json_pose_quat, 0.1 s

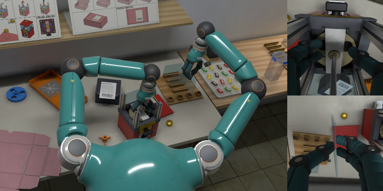R 535 -228 293, -3 6 -100, -52 85 7, 0, tips 0 -8 145, 12 7 146, -12 7 146. L 421 -27 166, 5 3 -100, -51 86 0, 43, tips 0 31 145, 12 -29 147, -12 -29 147. Base. Camera -631 142 1318, 70 -11 -70, -3 -99 12
{"right": {"position": [0.535, -0.228, 0.293], "rotation": [0.008, 0.269, -0.963, -0.033], "gripper": 0.000, "thumb": [0.000, -0.008, 0.145], "index": [0.012, 0.007, 0.146], "middle": [-0.012, 0.007, 0.146]}, "left": {"position": [0.421, -0.027, 0.166], "rotation": [0.027, -0.265, 0.964, 0.006], "gripper": 0.043, "thumb": [0.000, 0.031, 0.145], "index": [0.012, -0.029, 0.147], "middle": [-0.012, -0.029, 0.147]}, "base": [0.000, 0.000, 0.000]}

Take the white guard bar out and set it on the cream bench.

{"right": {"thumb": [0.000, 0.007, 0.138], "index": [0.012, -0.004, 0.141], "middle": [-0.012, -0.006, 0.140]}, "left": {"position": [0.421, -0.027, 0.149], "rotation": [0.027, -0.265, 0.964, 0.005], "thumb": [0.000, 0.031, 0.146]}}
